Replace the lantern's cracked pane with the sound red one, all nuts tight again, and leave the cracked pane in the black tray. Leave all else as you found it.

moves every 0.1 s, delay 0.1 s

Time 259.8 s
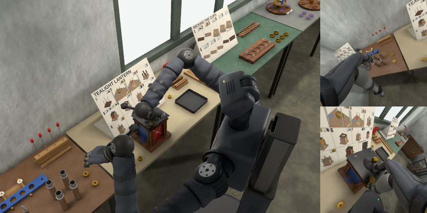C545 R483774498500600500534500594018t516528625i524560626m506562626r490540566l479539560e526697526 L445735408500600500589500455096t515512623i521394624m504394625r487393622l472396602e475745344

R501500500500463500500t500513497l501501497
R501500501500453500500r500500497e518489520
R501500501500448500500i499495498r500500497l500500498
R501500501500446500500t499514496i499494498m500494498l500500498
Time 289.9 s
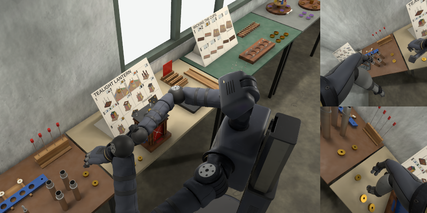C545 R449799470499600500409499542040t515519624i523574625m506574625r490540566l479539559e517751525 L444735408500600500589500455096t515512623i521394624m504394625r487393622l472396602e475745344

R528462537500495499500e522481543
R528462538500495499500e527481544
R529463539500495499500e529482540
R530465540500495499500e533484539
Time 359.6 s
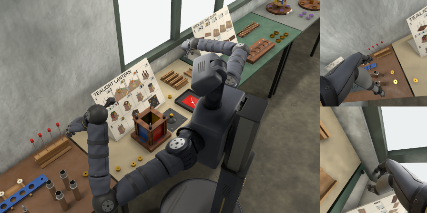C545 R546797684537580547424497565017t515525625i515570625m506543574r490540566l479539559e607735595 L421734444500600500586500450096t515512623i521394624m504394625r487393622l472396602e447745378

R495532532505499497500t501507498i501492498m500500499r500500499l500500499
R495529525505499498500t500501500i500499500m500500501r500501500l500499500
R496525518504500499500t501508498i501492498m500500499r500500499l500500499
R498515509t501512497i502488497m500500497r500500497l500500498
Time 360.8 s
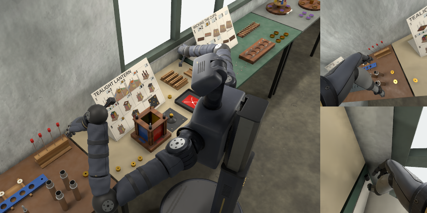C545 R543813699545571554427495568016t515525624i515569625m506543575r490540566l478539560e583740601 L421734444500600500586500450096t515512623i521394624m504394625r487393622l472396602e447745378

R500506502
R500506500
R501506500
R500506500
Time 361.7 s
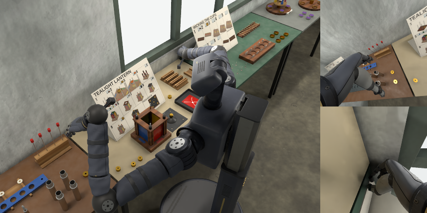C545 R543818700547570553429495570017t515525624i515569625m506543575r490540566l478539560e578743602 L421734444500600500586500450096t515512623i521394624m504394625r487393622l472396602e447745378

Ri500495500
Rt500505500i500495500
Rt500504500i500495500
Rt500505500i500495500
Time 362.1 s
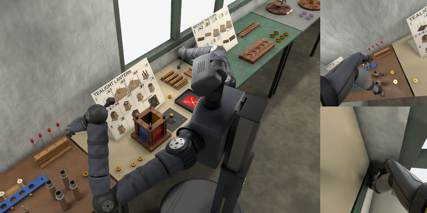C545 R543818700547570553429495570006t515531625i515562626m506543574r490540566l478539560e578743602 L421735444500600500586500450096t515512623i521394624m504394625r487393622l472396602e447745378

Rt500505500i501495500
Rt501504499i501496499
Rt501508497i501492497m500500497r500500498l501500498
Rt502513495i502487495r500500497
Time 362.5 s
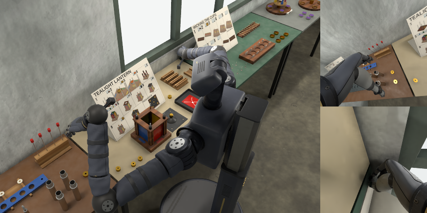C545 R543818700547570553429495570003t515533625i516560626m506543574r490540566l478539560e578743602 L421735444500600500586500450096t515512623i521394624m504394625r487393622l472396602e447745378

Rm500500497l501500497
Rt502514496i502488496m500500497r500500497l501500497
Rm500500497r500500497
Rm500500497r500500497l500500498
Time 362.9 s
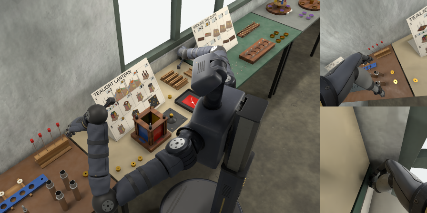C545 R543818700547570553429495570002t515534624i516559625m506544571r490540563l479539557e578743602 L421734444500600500586500450096t515512623i521394624m504394625r487393622l472396602e447745378

R500497500m500500497r500500497l500500498
R501494500
R501491498m500500497r500501497l500501498
R501488495
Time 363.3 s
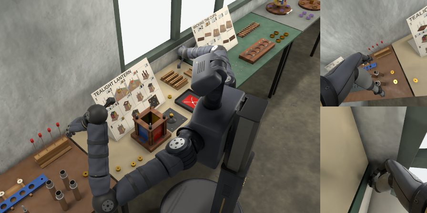C545 R544816700547570553429495570002t515534624i516559625m506544567r490540559l479539554e579743602 L421735444500600500586500450096t515512623i521394624m504394625r487393622l472396602e447745378

R501486494m500500497l500501498
R501486494
R501491496m500501498r499501499l500501499
hold
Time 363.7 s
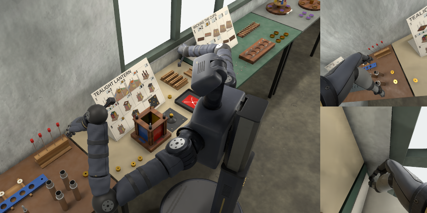C545 R544811697547570553429494570002t515534624i516559625m506544564r490541557l479541552e584740601 L421734444500600500586500450096t515512623i521394624m504394625r487393622l472396602e447745378

R500500500
Rm500500499r500501499l500501499
R500499498
R498493490497501503500
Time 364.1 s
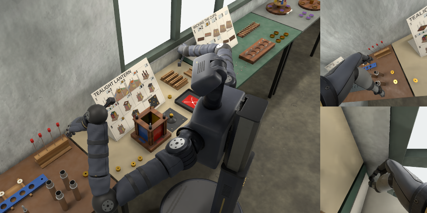C545 R544810697547570553429495570003t515534624i516559625m506545563r490542556l478542551e585739601 L421734444500600500586500450096t515512623i521394624m504394625r487393622l472396602e447745378

R495486479495501506500
R493478468493502509500
R492474461491503510500
R490472458489503511500
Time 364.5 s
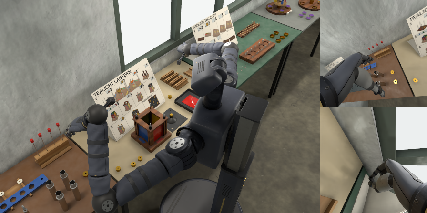C545 R541804687541579546431493572003t515534624i516559625m506545563r490542556l478542551e593736600 L421735444500600500586500450096t515512623i521394624m504394625r487393622l472396602e447745378

R489472457489503512500
R490472457489503512500
R490472456489503511500
R490473456489503511500
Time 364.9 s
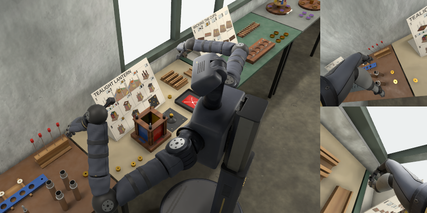C545 R536792668527591532435493576003t515534624i516559625m506545563r490542556l478542551e606735595 L421735444500600500586500450096t515512623i521394624m504394625r487393622l472396602e447745378

R490473456489503512500
R490473457489503512500
R490474456489503511500e513505491
R490475456489503511500e511506492
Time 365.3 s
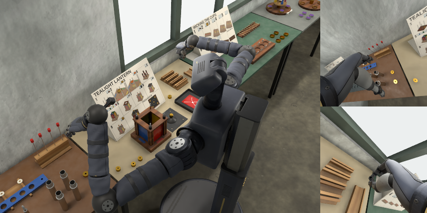C545 R531781648512598517440493580003t515534624i516559625m506545563r490542556l478542551e615736591 L421734444500600500586500450096t515512623i521394624m504394625r487393622l472396602e447745378

R490475456489503512500e510506493
R489475456488503512500e508505494
R490476455488503511500e506505496
R490477455489503511500
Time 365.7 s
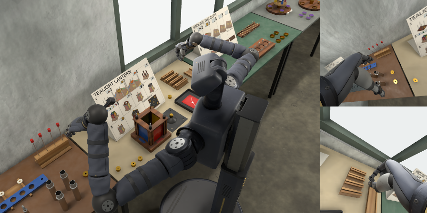C545 R526770629495600501444496583003t515534624i516559625m506545563r490542556l478542551e619739588 L421734444500600500586500450096t515512623i521394624m504394625r487393622l472396602e447745378

R490480457490502511500
R491487464491502510500
R494494472493502507500
R497499485495501504500
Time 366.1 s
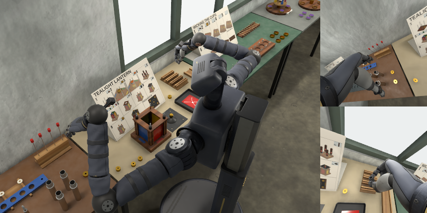C545 R522763611480597489448499585003t515534624i516559625m506545563r490542556l478542551e622740586 L421735444500600500586500450096t515512623i521394624m504394625r487393622l472396602e447745378

R499500495
hold
hold
B499500501
B492500507
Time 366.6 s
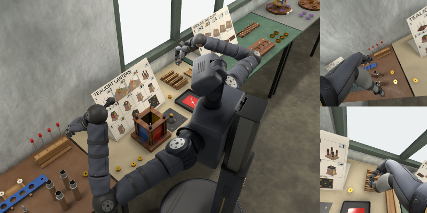C545 R521763609478597486448500585003t515534624i516559625m506545563r490542556l478542551e622741585 L421734444500600500586500450096t515512623i521394624m504394625r487393622l472396602e447746378

R500500500 B479500518
B464499531
R503497497 L505497495 B452498541
B445498547
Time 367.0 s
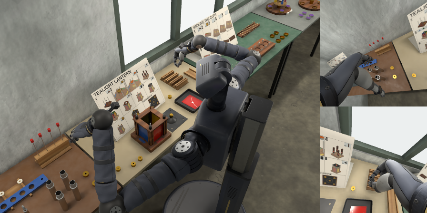C545 R521764605479597485445501584003t515534624i516559625m506545563r490542556l478542551e623741584 L425735437501600500588499453096t515512623i521394624m504394625r487393622l472396602e458746369

R501499499 B442498548
B443498548
B449498544
B459498535
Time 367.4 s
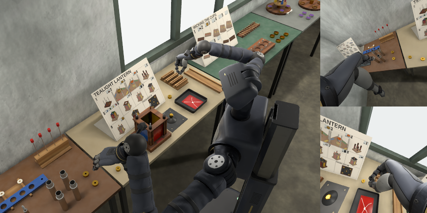C545 R523763587480597483434500575003t515534624i516559625m506545563r490542556l478542551e627740581 L453734407500600500594500465096t515512623i521394624m504394625r487393622l472396602e495745344

L498501501 B472499522
B487500508
R498502503
L496501503
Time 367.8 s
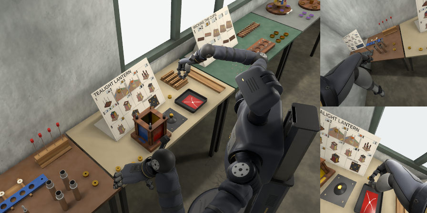C545 R526762575482597481427500569003t515534624i516559625m506545563r490542556l478542551e629740580 L473734389500600500597501474096t515512623i521394624m504394625r487393622l472396602e515746334

hold
hold
hold
hold
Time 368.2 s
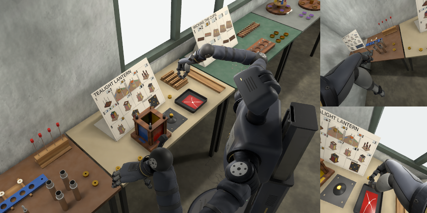C545 R526763576482597481427500569003t515534624i516559625m506545563r490542556l478542551e629740580 L472734391500600500597500474096t515512623i521394624m504394625r487393622l472396602e515745334

hold
R492500492497501503500
R484500482495501507500
R476500474493501510500
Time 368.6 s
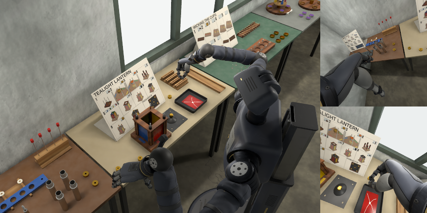C545 R525763575480596480428500569003t515534624i516559625m506545563r490542556l478542551e629740580 L472734391500600500597500474096t515512623i521394624m504394625r487393622l472396602e515745334

R471501471491502512500
R470502469491502512500
R470502469491502512500
R470503469490502513500
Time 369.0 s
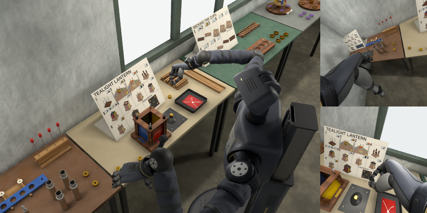C545 R512763563465589469430497571003t515534624i516559625m506545563r490542556l478542551e623737582 L472734391500600500597500474096t515512623i521394624m504394625r487393622l472396602e515745334

R470503469490502513500
R470504469491502512500
R470505469491502512500
R470507469490502513500
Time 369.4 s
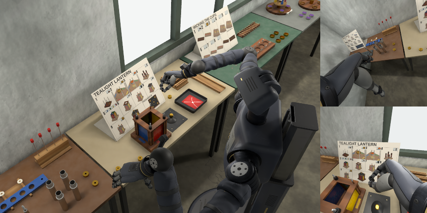C545 R498764549449576459433494574003t515534624i516559625m506545563r490542556l478542551e613734585 L472734391500600500597500474096t515512623i521394624m504394625r487393622l472396602e515745334

R471509470490502513500e463495502
R476513476492502511500e466497501
R483513483494502509500
R491509490496501505500
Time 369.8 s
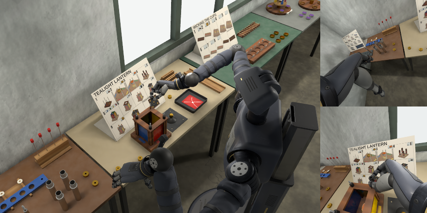C545 R487767537437561452435493576003t515534624i516559625m506545563r490542556l478542551e598732586 L472734391500600500597500474096t515512623i521394624m504394625r487393622l472396602e515745334

hold
hold
hold
hold
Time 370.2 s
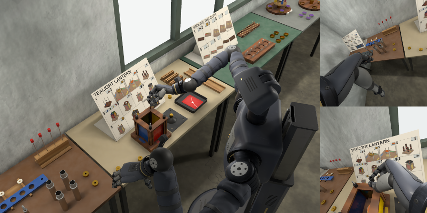C545 R483770533433555450436492577003t515534624i516559625m506545563r490542556l478542551e594733586 L472734391500600500597500474096t515512623i521394624m504394625r487393622l472396602e515745334

hold
R500500501
hold
Rt503513496r500501500
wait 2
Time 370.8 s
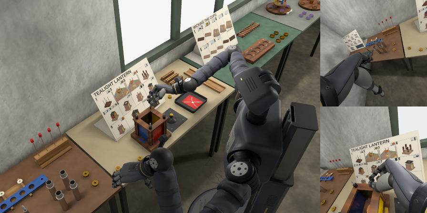C545 R483770534433555450436492577003t515534624i516559625m506545563r490543556l478542551e594733586 L472734391500600500597500474096t515512623i521394624m504394625r487393622l472396602e515745334

R501501500
R502502500
R503502500
R502502500
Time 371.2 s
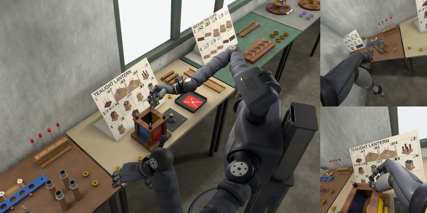C545 R484770534433555450437492577003t516534624i516559625m506545563r490543556l478542551e594733586 L472734391500600500597500474096t515512623i521394624m504394625r487393622l472396602e515745334

R501503500
R500504500
R500504500
R500504500
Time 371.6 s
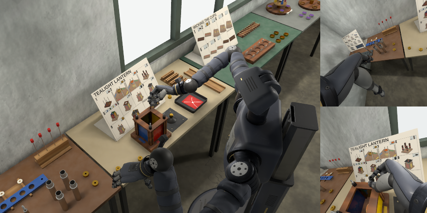C545 R484771534433555450437492577003t516534624i516559625m506545563r490543556l478542551e595733586 L472734391500600500597500474096t515512623i521394624m504394625r487393622l472396602e515745334

R500504500
R500503500
R500502500
hold
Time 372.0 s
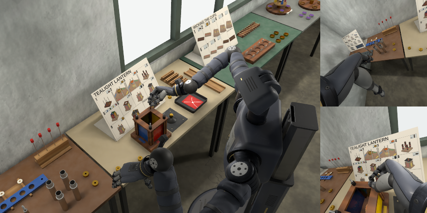C545 R484773534433555450436492577003t516534624i516559625m506545563r490543556l478542551e594734586 L472734391500600500597500474096t515512623i521394624m504394625r487393622l472396602e515745334

hold
hold
R500503500
R500506500
R500507500
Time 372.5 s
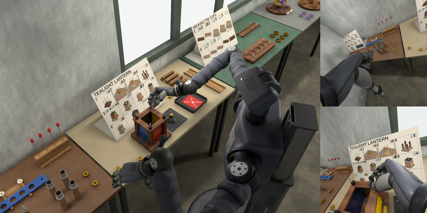C545 R484774534433555450436492577003t516534624i516559625m506545563r490543556l478542551e594734586 L472734391500600500597500474096t515512623i521394624m504394625r487393622l472396602e515745334

R500506500
R501506500
R501507500
R500507500t501513496
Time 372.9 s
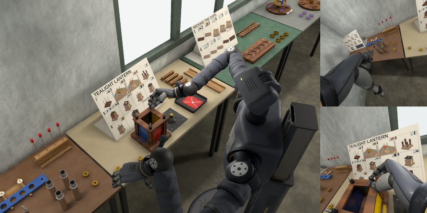C545 R484777534433555450436492577003t516534624i516559625m506545563r490543556l478542551e594735586 L472734391500600500597500474096t515512623i521394624m504394625r487393622l472396602e515745334

R500507500
R500506500
R500506500
hold
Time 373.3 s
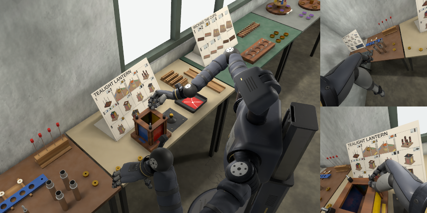C545 R484780534433555450436492577003t516534624i516559625m506545563r490543556l478542551e593736586 L472734391500600500597500474096t515512623i521394624m504394625r487393622l472396602e515745334

hold
hold
Rt501507498i501494498
Rt501500500i500499500
Rt500498500i500502500
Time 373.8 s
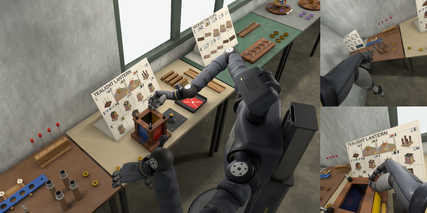C545 R484781534433555450436492577003t516534624i516559625m506545563r490543556l478542551e593736586 L472734391500600500597500474096t515512623i521394624m504394625r487393622l472396602e515745334

Rt500497500i500503500
Rt500497500i500504500
Rt500493500i500507500m500500502r500499502l500499501
Rt499488500i499512500m500497504r500500504l501497503
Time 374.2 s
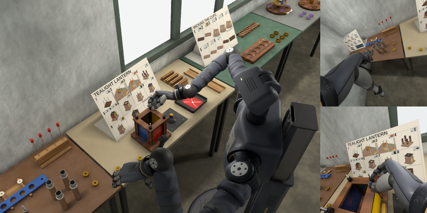C545 R484780534433555450436492577008t516531625i516562625m506545563r490543556l478542551e593736586 L472734391500600500597500474096t515512623i521394624m504394625r487393622l472396602e515745334

Rm500499507r500499503l500499504
Rt499492500m500500506r500498506l501498504
Rt499495500m500500506l501499506
Rm500500505r500500504
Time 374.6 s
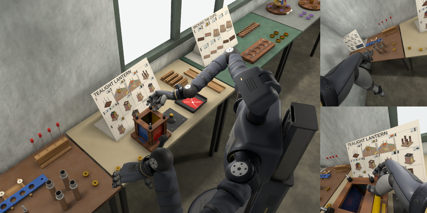C545 R484780534433555450436492577023t516520624i515574626m506544570r490541562l478540555e593736586 L472734391500600500597500474096t515512623i521394624m504394625r487393622l472396602e515745334

Rt499497500r500500502l500500503
Rr500500502
hold
Rt498498500
hold
R501499501
R503498502
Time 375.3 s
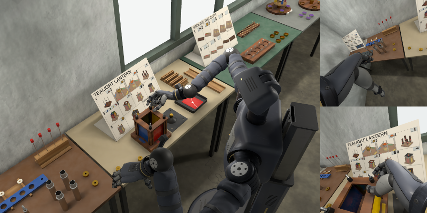C545 R484780534433555450436492577025t516519624i515574626m506543574r490540566l478539559e593736586 L472734391500600500597500474096t515512623i521394624m504394625r487393622l472396602e515745334

R506495504t498499500
R511491508t499501500
R514487510502499499500t501502500
R514484510506496496500
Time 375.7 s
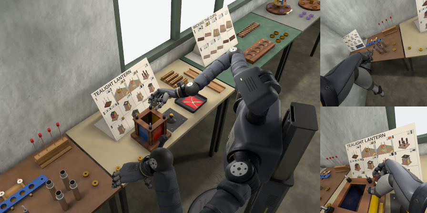C545 R488778536433555450436492577026t514518624i515574626m506543574r490540566l478539559e597736586 L472734391500600500597500474096t515512623i521394624m504394625r487393622l472396602e515745334

R515487510511492493500
R519492512517487489500
R523497514521484486500
R526501514523482484500
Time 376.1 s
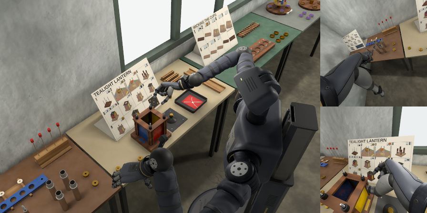C545 R496774541448572455425487565025t515519624i515574626m506543574r490540566l479539559e608734586 L472734391500600500597500474096t515512623i521394624m504394625r487393622l472396602e515745334

R527505513525480483500
R528510513527479482500
R529514514528478481500
R525515512526480483500
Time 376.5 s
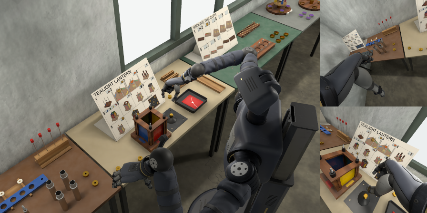C545 R507777547476593472409488540025t515519624i515574626m506543574r490540566l479539559e615735585 L472734391500600500597500474096t515512623i521394624m504394625r487393622l472396602e515745334

R518515508521484486500
R510511504513490491500
hold
hold
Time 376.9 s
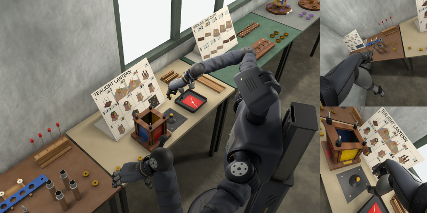C545 R516783552499600499401499516025t515519624i515574626m506543574r490540566l479539559e614734585 L472734391500600500597500474096t515512623i521394624m504394625r487393622l472396602e515745334

R500500500
Rt500499500i500502500m500500501
Rt500492501i501510501m499501513
Rt500481501i504521501m498517537
Rt500473499i507526499m497540547
